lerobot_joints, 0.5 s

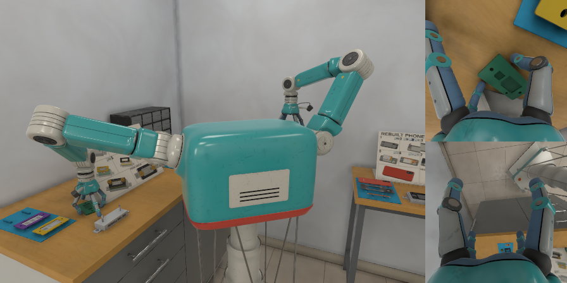R joints -1 146 12 119 -36 71 116, 319 -344 262, 0 0 -100, 0 100 0, 126, tips 0 -73 123, 72 0 123, 0 72 123, -72 0 123. L joints 64 118 -99 119 -84 53 129, 247 561 12, -1 0 -100, -48 88 0, 66, tips 0 40 123, 96 0 108, 0 -40 123, -96 0 108. Torso joints 470. Base. Camera -789 299 536, 94 -22 -26, -23 -97 -2
{"right_j1.pos": -0.9, "right_j2.pos": 146.4, "right_j3.pos": 11.9, "right_j4.pos": 118.7, "right_j5.pos": -35.5, "right_j6.pos": 70.9, "right_j7.pos": 115.9, "right_grip.pos": 100, "right_thumb_x.pos": 0.0, "right_thumb_y.pos": -72.6, "right_thumb_z.pos": 123.2, "right_index_x.pos": 72.4, "right_index_y.pos": 0.0, "right_index_z.pos": 123.3, "right_middle_x.pos": 0.0, "right_middle_y.pos": 72.4, "right_middle_z.pos": 123.3, "right_ring_x.pos": -72.4, "right_ring_y.pos": 0.0, "right_ring_z.pos": 123.3, "left_j1.pos": 64.4, "left_j2.pos": 117.9, "left_j3.pos": -98.5, "left_j4.pos": 118.9, "left_j5.pos": -83.7, "left_j6.pos": 53.0, "left_j7.pos": 129.1, "left_grip.pos": 52, "left_thumb_x.pos": 0.0, "left_thumb_y.pos": 39.9, "left_thumb_z.pos": 122.8, "left_index_x.pos": 96.5, "left_index_y.pos": 0.0, "left_index_z.pos": 108.2, "left_middle_x.pos": 0.0, "left_middle_y.pos": -39.7, "left_middle_z.pos": 122.9, "left_ring_x.pos": -95.8, "left_ring_y.pos": 0.0, "left_ring_z.pos": 108.3, "t1.pos": 470.1, "forward.pos": 0.0, "left.pos": 0.0, "turn_left.pos": 0.0}

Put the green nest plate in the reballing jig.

{"right_j1.pos": -1.0, "right_j2.pos": 146.4, "right_j3.pos": 12.0, "right_j4.pos": 118.7, "right_j5.pos": -35.5, "right_j6.pos": 70.9, "right_j7.pos": 115.9, "right_grip.pos": 100, "right_thumb_x.pos": 0.0, "right_thumb_y.pos": -72.5, "right_thumb_z.pos": 123.2, "right_index_x.pos": 72.3, "right_index_y.pos": 0.0, "right_index_z.pos": 123.3, "right_middle_x.pos": 0.0, "right_middle_y.pos": 72.3, "right_middle_z.pos": 123.3, "right_ring_x.pos": -72.3, "right_ring_y.pos": 0.0, "right_ring_z.pos": 123.3, "left_j1.pos": 64.4, "left_j2.pos": 117.9, "left_j3.pos": -98.5, "left_j4.pos": 118.9, "left_j5.pos": -83.7, "left_j6.pos": 53.0, "left_j7.pos": 129.1, "left_grip.pos": 29, "left_thumb_x.pos": 0.0, "left_thumb_y.pos": 24.6, "left_thumb_z.pos": 122.9, "left_index_x.pos": 96.3, "left_index_y.pos": 0.0, "left_index_z.pos": 108.1, "left_middle_x.pos": 0.0, "left_middle_y.pos": -25.1, "left_middle_z.pos": 123.0, "left_ring_x.pos": -95.9, "left_ring_y.pos": 0.0, "left_ring_z.pos": 108.2, "t1.pos": 470.1, "forward.pos": 0.2, "left.pos": 0.0, "turn_left.pos": 0.0}
